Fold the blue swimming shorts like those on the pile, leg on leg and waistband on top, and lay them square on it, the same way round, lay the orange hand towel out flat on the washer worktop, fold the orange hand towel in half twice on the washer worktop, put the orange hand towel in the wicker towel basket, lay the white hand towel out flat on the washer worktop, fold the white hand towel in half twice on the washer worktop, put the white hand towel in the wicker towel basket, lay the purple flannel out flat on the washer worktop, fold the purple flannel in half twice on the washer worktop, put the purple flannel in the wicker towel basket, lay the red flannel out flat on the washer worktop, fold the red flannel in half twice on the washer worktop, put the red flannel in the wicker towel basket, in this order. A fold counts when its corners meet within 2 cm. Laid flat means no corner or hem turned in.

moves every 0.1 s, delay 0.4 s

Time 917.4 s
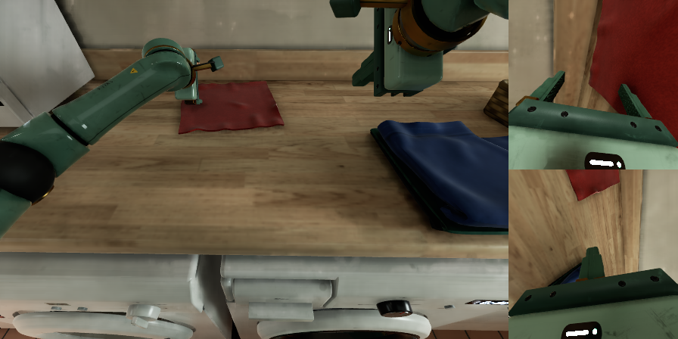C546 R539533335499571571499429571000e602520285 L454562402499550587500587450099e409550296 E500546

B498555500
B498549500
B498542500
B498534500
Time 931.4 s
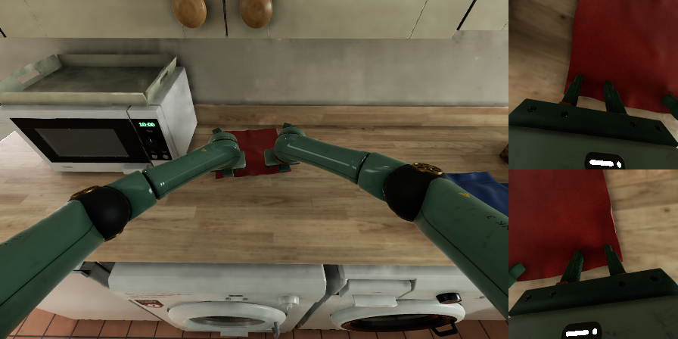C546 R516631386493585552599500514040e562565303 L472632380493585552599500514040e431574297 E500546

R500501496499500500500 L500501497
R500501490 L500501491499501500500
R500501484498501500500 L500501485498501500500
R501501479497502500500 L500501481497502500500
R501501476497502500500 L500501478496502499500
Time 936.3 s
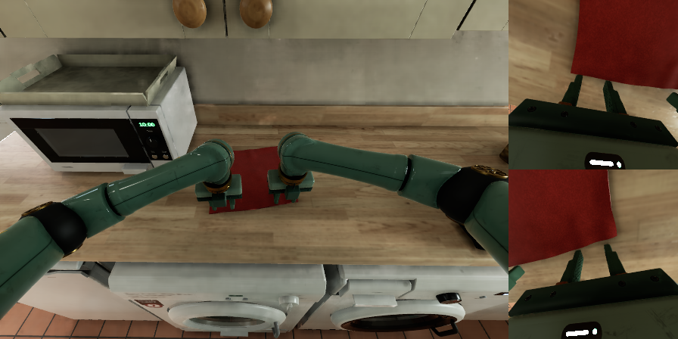C546 R519625346498599515599500512040e581562301 L473627340497599514599501512040e415577292 E500546

R500512506501499500500 L500512504501499500500
R500507503 L500507501
L500502500
hold
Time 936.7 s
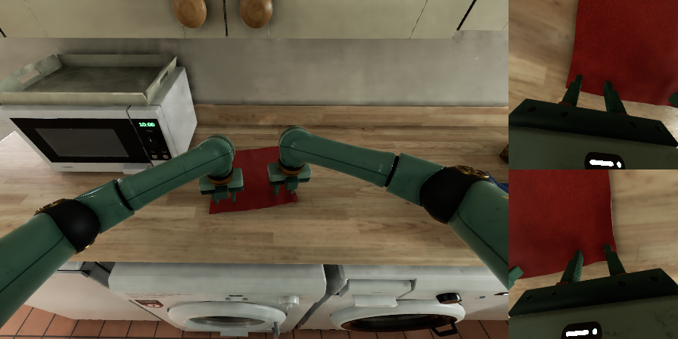C546 R519629354498599515599500515040e576564301 L473631345497599515599501515040e418578292 E500546

hold
L500500499
R501501499 L500501499
R500502499 L500502500
R500502500 L500502500
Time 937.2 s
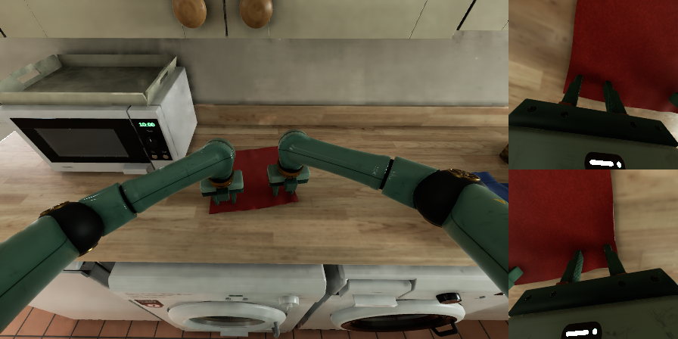C546 R519631355498599516599500516040e575565301 L473633346497599515599501516040e419578292 E500546

R500502500
L500501499
R500501500
R500501500 L500502500
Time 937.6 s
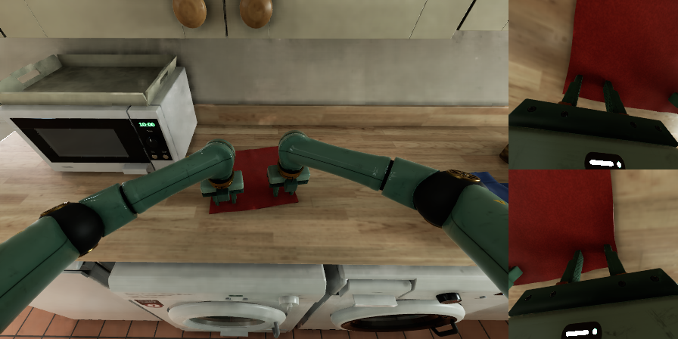C546 R519632355498599516599500516040e575566301 L473633346497599515599501516040e419579292 E500546

hold
R500501500
R500502498 L500501498
R501502495 L500501496
R501501491500501500500 L501502493500501500500
R502501487 L502502490
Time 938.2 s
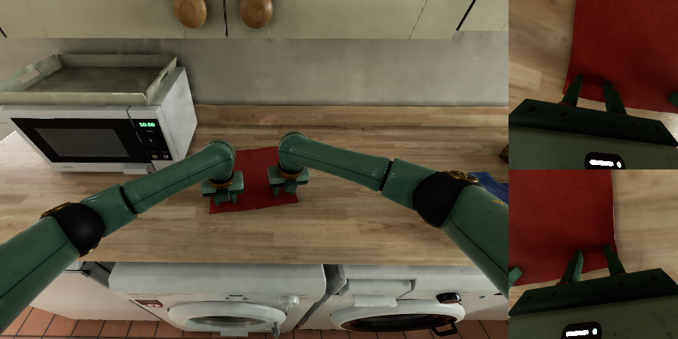C546 R519632355498599516599500516040e575566301 L473634346497599515599501516040e419579292 E500546

R502502485499502500500 L502501488500502500500
R502502485499502500500 L502502488
R503502485499502500500 L502502489499502500500
R503502484 L502502488499502500500
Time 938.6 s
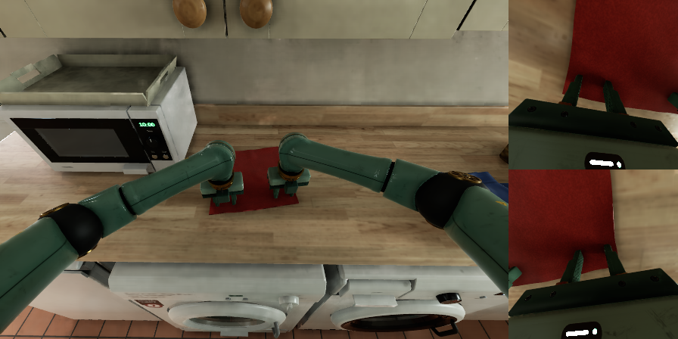C546 R520632353498599516599500515040e577566300 L473634344497599516599501515040e418579291 E500546

R503502484500501500500 L502502488
R502502484500502500500 L502502488500502500500
R502502485 L502502488
R502502485499502500500 L502502488499502500500
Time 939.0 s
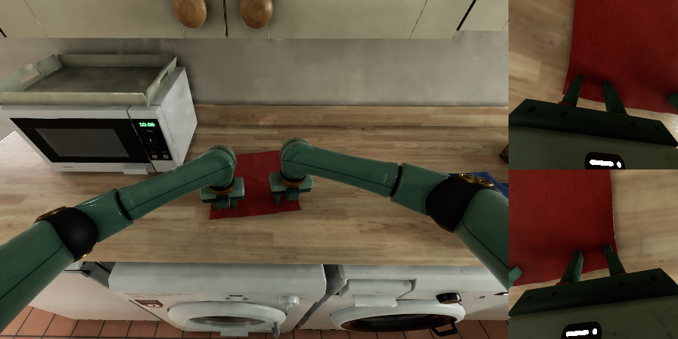C546 R521632347498599516599500512040e581567299 L474634340498599516599500512040e416580290 E500546

R502502485499502500500 L502502488
R503502484 L502502488499501500500
R503502484499501500500 L502502487500502500500
R503502484499502500500 L502502487
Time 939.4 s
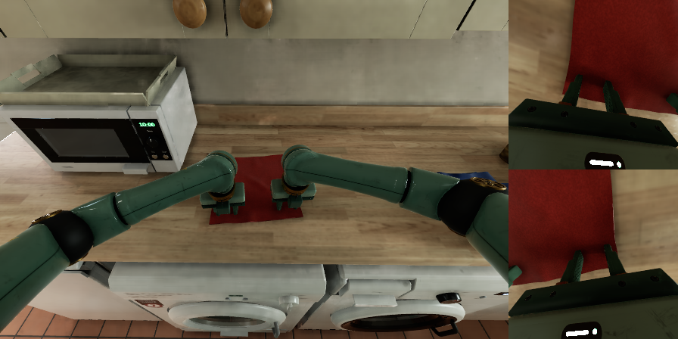C546 R522632341498599517599500510040e585567297 L475634336498599516599500510040e415581289 E500546

R503502485 L503502487499501500500
R502502485 L503502487499501500500
R502502485500501500500 L502502487
R503502484500502500500 L502502487500502500500
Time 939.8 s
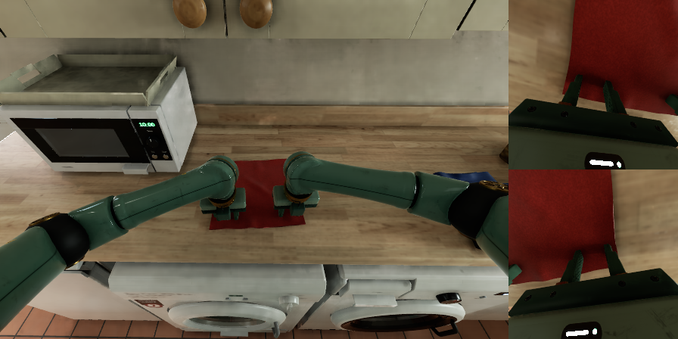C546 R523632335498599516600500508040e588567296 L476634331499599516600500507040e413582288 E500546

R503502484 L502502487
R502502484499501500500 L502502487499501500500
R503502484499501500500 L502502487499501500500
R503502485499502500500 L502502487499502500500
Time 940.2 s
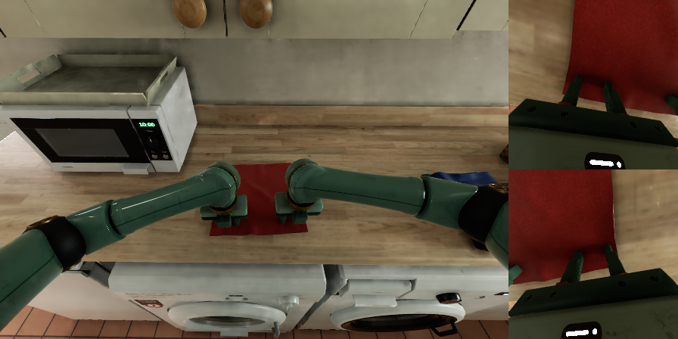C546 R524632330499599517600500506040e590567295 L477634327499599516600500506040e413582287 E500546

R503502485 L502502487
R502502484499501499500 L503502486499501500500
R503502485499501499500 L503502487
R503501487 L502502489500501500500
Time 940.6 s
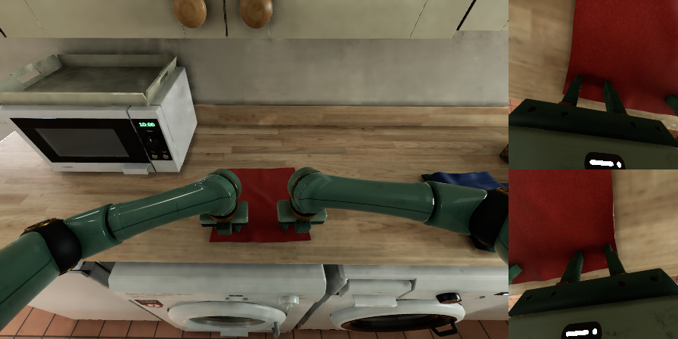C546 R525632323499599517600500504040e593568293 L478634321499599516600500504040e412583286 E500546

R502502489500501500500 L501502491
R501502492 L501501492499501500500
R501501494
R501501497499500500500 L500502497
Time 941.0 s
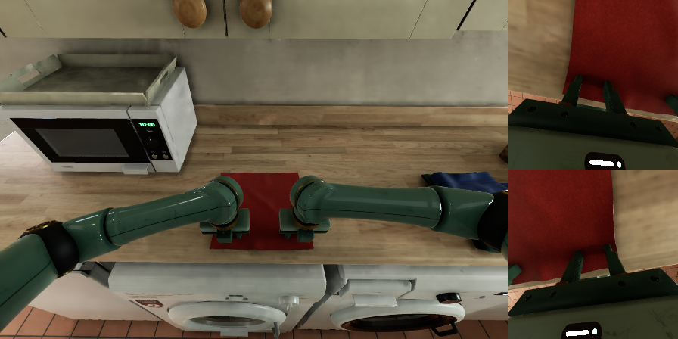C546 R526632318500599516600500502040e595568292 L479634317499599516600500503040e411584285 E500546

hold
hold
hold
R500492502500500500503 L500493499499500500503
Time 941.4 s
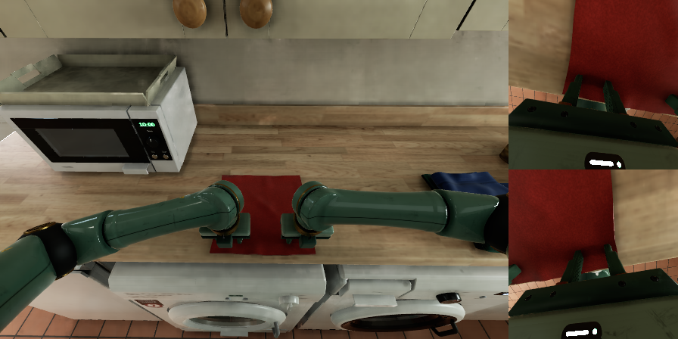C546 R527632315500599517600500501040e596568291 L480634314500599516600500501040e411584285 E500546

R500483506500500500505 L500485498498500500506
R500480513 L500482499498501500500
R499483519 L501485499498501501500
R499487525 L502488499498500500500
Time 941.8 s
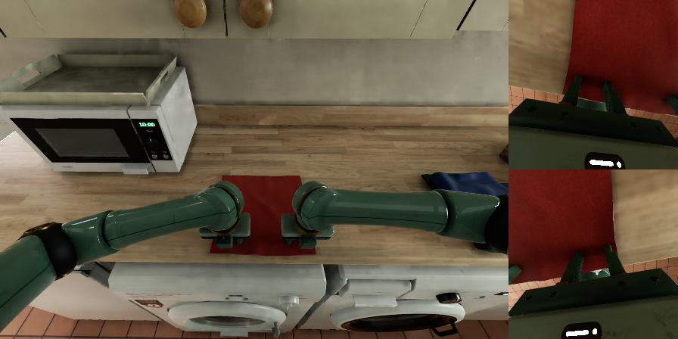C546 R527631315500599516600500501043e596567291 L480633314500599515600500501043e411583285 E500546

R498491531501500500505 L502491499498500500504
R496493534 L503494498498500500500
R496494537502500500500 L505495497498500500500
R494495538 L506496498498500500500
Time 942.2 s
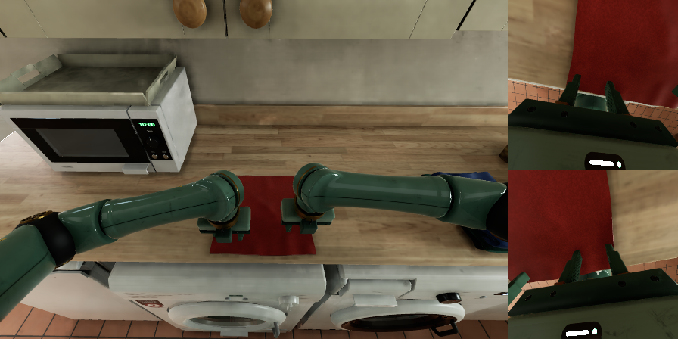C546 R526624323500599516600500501045e595563294 L480626314500599512600500501046e411579289 E500546

R493497537502500500505 L506497498498500500505
R491498534502500500500 L506498498
R489499532502500500500 L508499497498500500500
R485500530502500500500 L513500497498500500500
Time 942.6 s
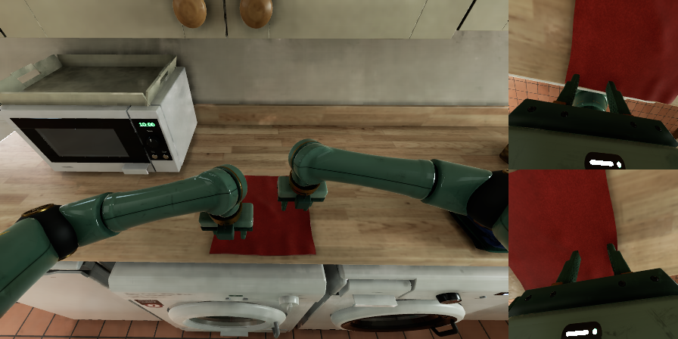C546 R524621339500598518600500501050e588561298 L482624313500600509600500501050e413577291 E500546

R480502530502500500504 L518502497498500500505
R477503529 L521503497498500500500e521505503
R475505527502500500503 L523504498498500500500e524506502
R475507523 L524506498497500500500
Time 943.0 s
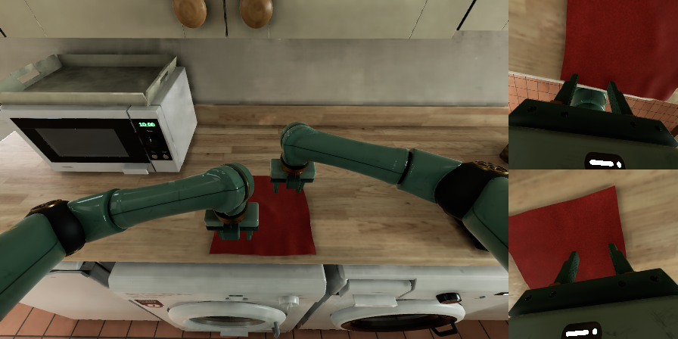C546 R519621353500598519600500501055e578561302 L486624312500600507600500501055e416577292 E500546

R478508519502500500500 L522508498
R482512514 L516511498498500499500
R487515509 L511514499498500499503
R491515504 L507515500
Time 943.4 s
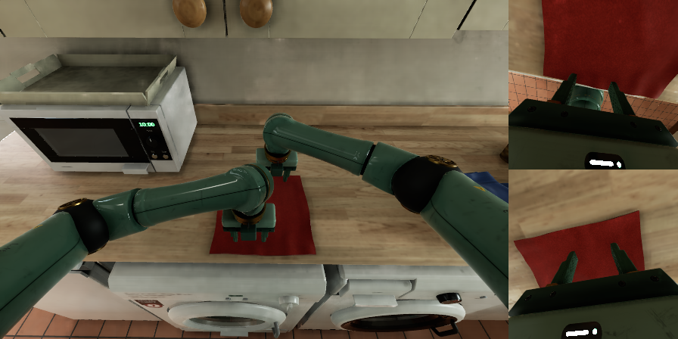C546 R509623365500598520600500501062e561561305 L496625312499600503600501501060e426578294 E500546

R495513502 L505513499499500500500
R498508501 L502507499
hold
L500500500501500500497
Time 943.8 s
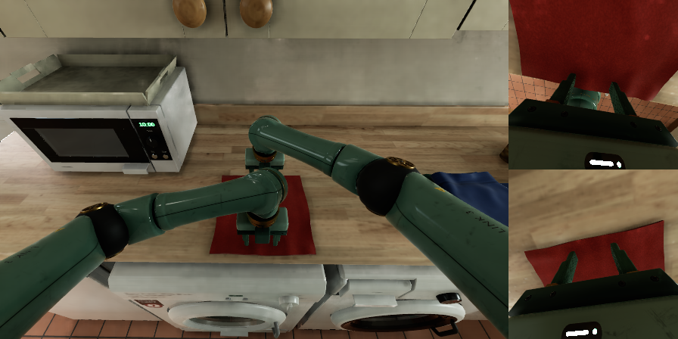C546 R503629369500598521600500501062e549563303 L501631311500600500600500501063e432581292 E500546

hold
hold
hold
hold
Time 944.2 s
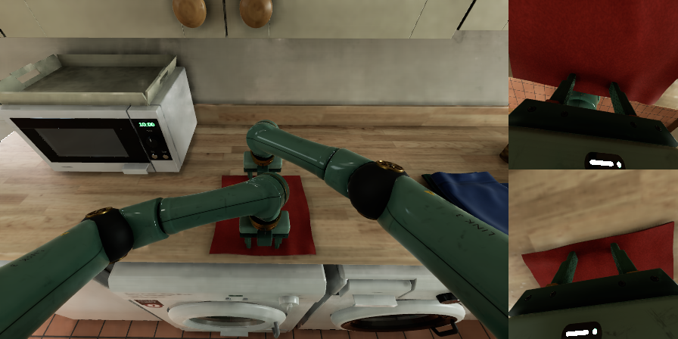C546 R502631370500598521600500501062e547563303 L502633311499600500600501501060e433582292 E500546

hold
R500500499 L500500499500500500503
R500501499 L500501499
R500502500 L500502499
R500503500 L500503499500500500497
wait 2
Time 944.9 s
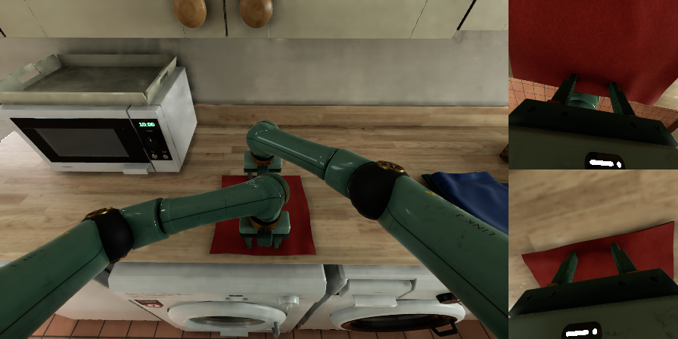C546 R502631370500598521600500501062e547563303 L502633311499600500600501501063e433582292 E500546

R500502500
hold
hold
L499502500499500500503
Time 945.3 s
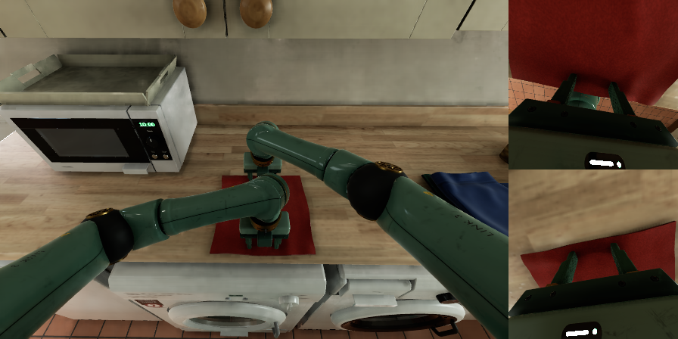C546 R502632370500598521600500501062e546564303 L502634311499600500600501501060e433583292 E500546

hold
L500502500500500500500
L500502500500500500497
hold
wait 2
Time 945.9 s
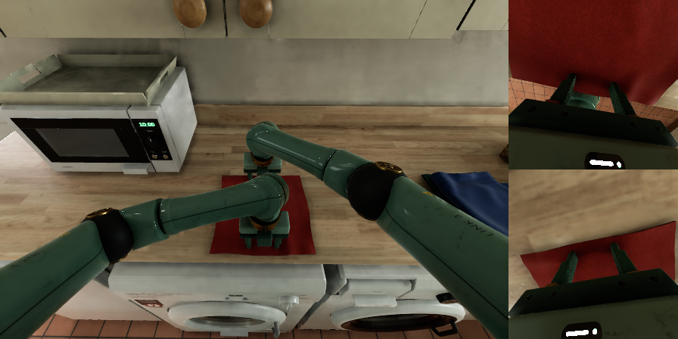C546 R502632370500598521600500501062e546564303 L502634312500600500600500501063e433583292 E500546

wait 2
R500503500 L499503500500500500503
R500503500500500500490 L499503500500500500493
R500502500500500500490
hold
R500503500 L500502500
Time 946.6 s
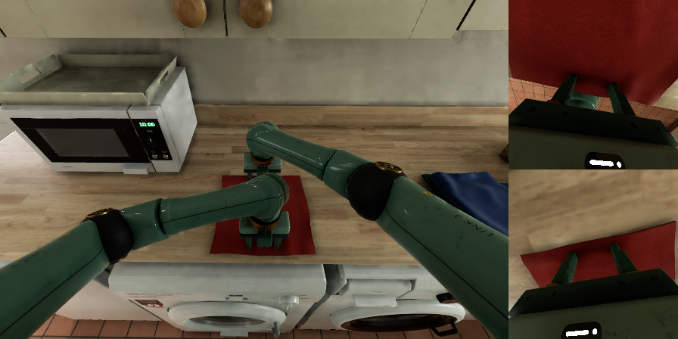C546 R502632370500598521600500501062e546564303 L502634312500600500600500501061e433583292 E500546

R500503500500500500492 L499502500500500500490
L499503500500500500490
hold
hold
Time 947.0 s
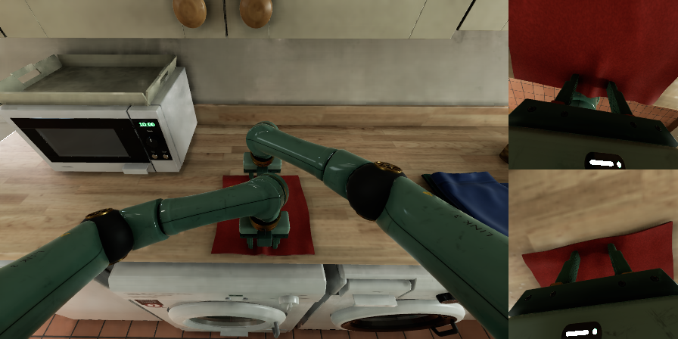C546 R502632370500598522600500501052e546564303 L502634312500600500600500501053e433583292 E500546

R501502500500500500492 L499502500500500500493
hold
R501503500 L500503500
hold
R501503500500500500490 L499502500500500501492
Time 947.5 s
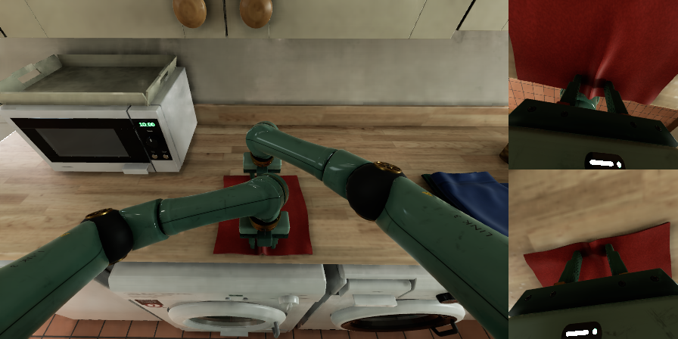C546 R502632370500598522600500501037e546564303 L502634312500600500600500501036e432583292 E500546

R501503500500500500490
L500503500
hold
R501503500500500500493 L500502500500500500490
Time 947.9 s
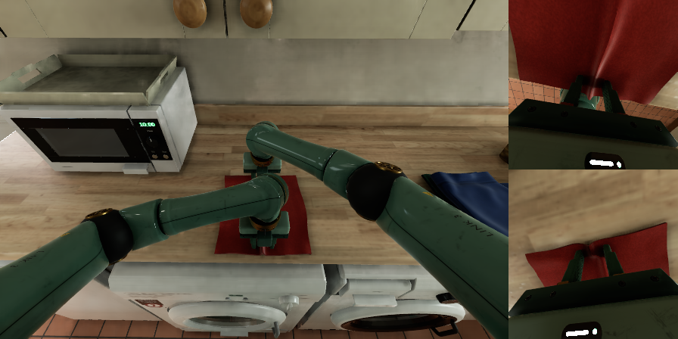C546 R502632370500598522600500501027e546564303 L502634312500600500600500501029e433583292 E500546

L500503500500500500490
hold
hold
R501502500500500500490 L500502500500500500493
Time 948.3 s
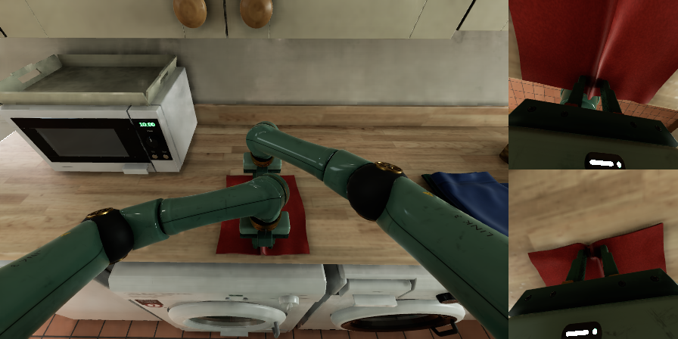C546 R502632370499598522600500501021e546564303 L502634312499600500600501501019e433583292 E500546

R501503500500500500490
hold
L499503499
R501502500500500499494 L499503499499500500494
R501502500500500499494 L500503500499500500494
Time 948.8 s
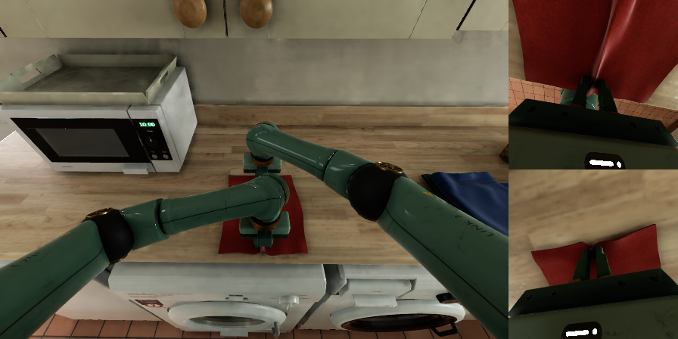C546 R502632370499598522600501501012e547564303 L502634312500600500600500501013e433583292 E500546

hold
R501503500 L500502499
hold
L500503500500500500490
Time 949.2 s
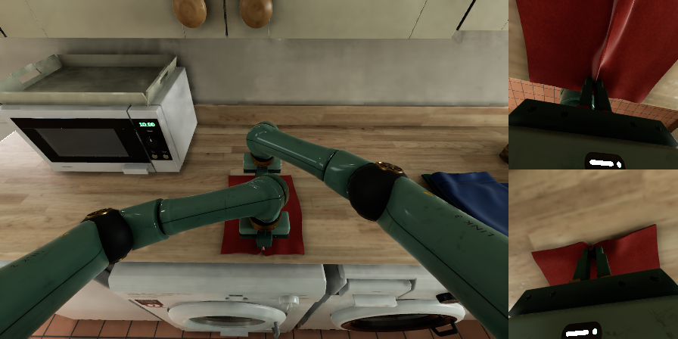C546 R502632370500598522600500501006e546564303 L502634312500600500600500501006e432583292 E500546

hold
hold
hold
hold
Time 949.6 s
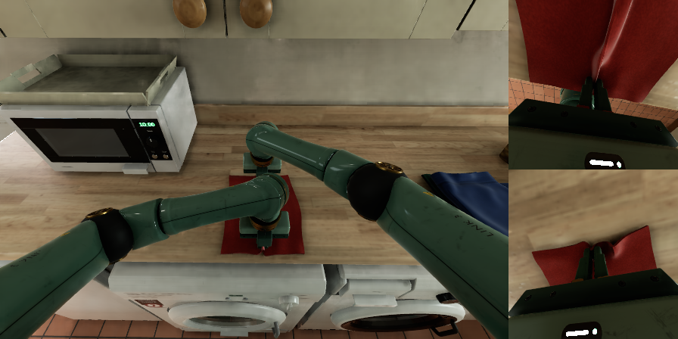C546 R502632370500598522600500501006e546564303 L502634312500600500600500501005e433583292 E500546

hold
hold
R501502501 L499502499
hold
R501503500 L500503499
hold
hold
R501502500
hold
R501503501
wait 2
R501502500
hold
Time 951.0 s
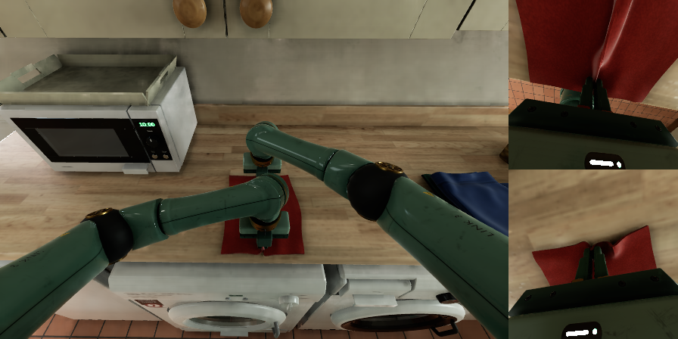C546 R502632370500598522600500501006e546564303 L502634312500600500600500501005e433583292 E500546

hold
R501503501
hold
hold
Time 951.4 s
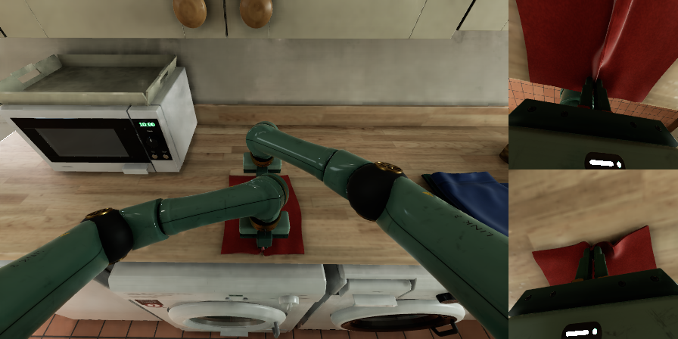C546 R502632370500598522600500501006e546564303 L502634312500600500600500501005e432583292 E500546

R501502500
hold
R501503501500500500490
hold
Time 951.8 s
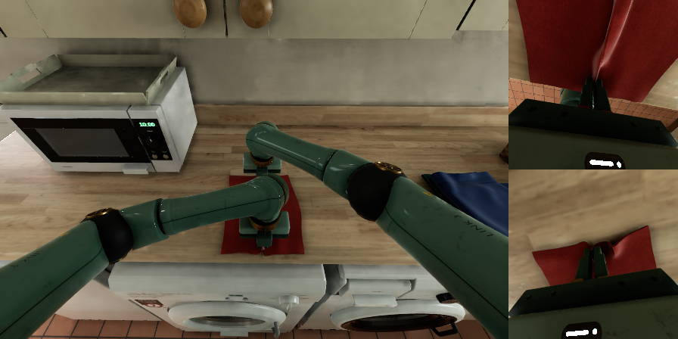C546 R502632370500598522600500501006e546564303 L502634312500600500600500501005e432583292 E500546

hold
hold
R501502500
hold
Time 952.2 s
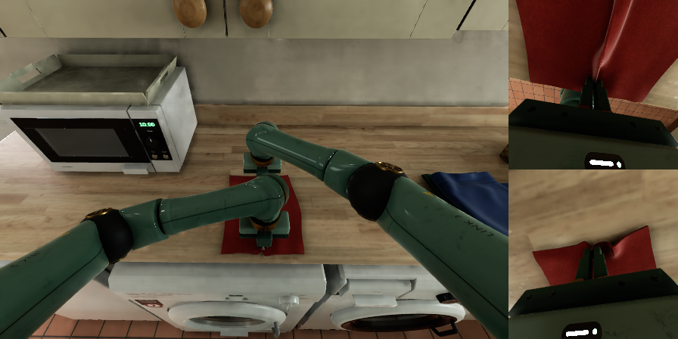C546 R502632370500598521600500501005e546564303 L502634312500600500600500501005e432583292 E500546

hold
hold
R500493501 L499493499
R500482501 L499482499
R498471500 L498472499
